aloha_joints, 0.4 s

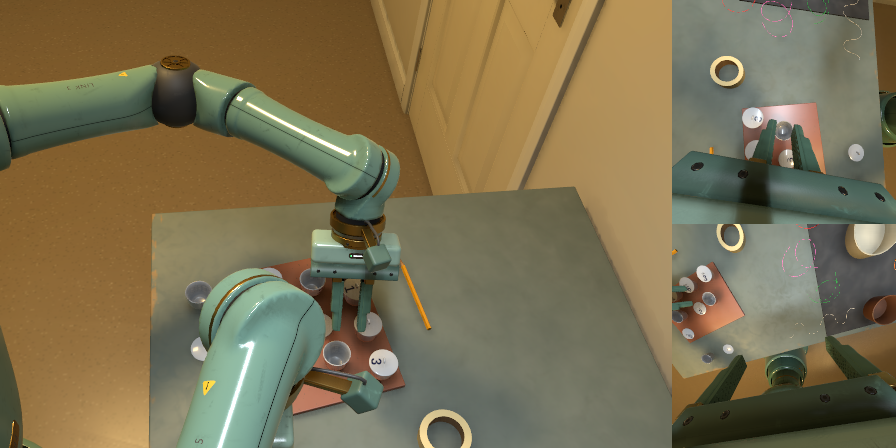R joints 125 27 -94 100 -105 115 -146, 466 -93 280, 0 0 -100, 0 -100 0, 110. L joints 88 33 -74 77 129 -94 -26, 583 119 130, -4 -48 -88, -100 9 0, 22. Torso joints 264. Camera 463 -355 951, 11 61 -79, 99 -8 8
[1.536, 0.578, -1.295, 1.344, 2.252, -1.643, -0.462, 0.20, 2.182, 0.475, -1.639, 1.738, -1.840, 2.001, -2.541, 1.00, 0.264]

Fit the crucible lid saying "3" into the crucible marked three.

[1.555, 0.643, -1.298, 1.483, 2.278, -1.646, -0.379, 0.20, 2.183, 0.474, -1.639, 1.738, -1.840, 2.002, -2.542, 1.00, 0.264]
